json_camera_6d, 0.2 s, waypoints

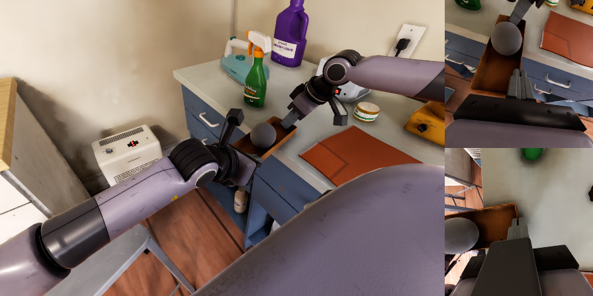R 192 -75 615, -30 46 84, 71 -48 52, 2. L 76 32 490, 58 4 82, 71 47 -52, 2. Head -35 42. Camera 1259, 0 -74 -67
{"right": {"position": [0.192, -0.075, 0.615], "rotation": [-0.640, -0.747, 0.181, 0.707, -0.480, 0.520], "gripper": 0.002}, "left": {"position": [0.076, 0.032, 0.490], "rotation": [0.402, -0.883, -0.241, 0.712, 0.467, -0.524], "gripper": 0.002}, "head": [-0.611, 0.733]}

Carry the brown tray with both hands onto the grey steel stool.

{"right": {"position": [0.192, -0.077, 0.615], "rotation": [-0.634, -0.751, 0.186, 0.714, -0.476, 0.514], "gripper": 0.000}, "left": {"position": [0.076, 0.031, 0.490], "rotation": [0.405, -0.883, -0.239, 0.709, 0.468, -0.527], "gripper": 0.000}, "head": [-0.616, 0.734]}
